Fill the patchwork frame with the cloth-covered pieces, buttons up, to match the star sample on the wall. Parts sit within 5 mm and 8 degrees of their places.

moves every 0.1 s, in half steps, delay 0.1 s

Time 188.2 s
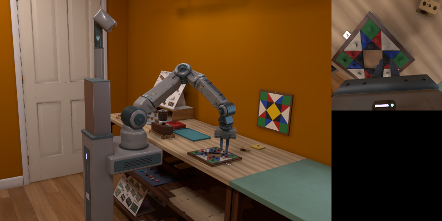C513 R588642653503599516599500485016e531548702

R571466556512510498512
R581474565514510498500e516520499
R586482568516512497500e522528497
R589488567515512495500e527530492
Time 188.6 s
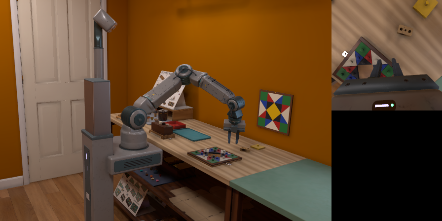C513 R605636666505597525597501477028e535551701

R590492569515512495500e529534491
R588498569515512495500
R588504569515512493500
R589506567515514493500
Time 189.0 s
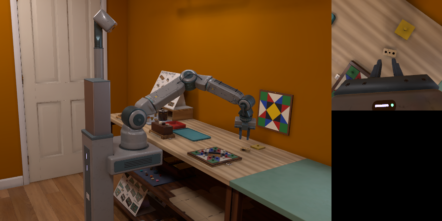C513 R624635680511593534595500469028e541559699

R589510565515514493500
R584518562515512493500e535556483
R573526553513510494500e531556484
R555532542509508495500e526550488
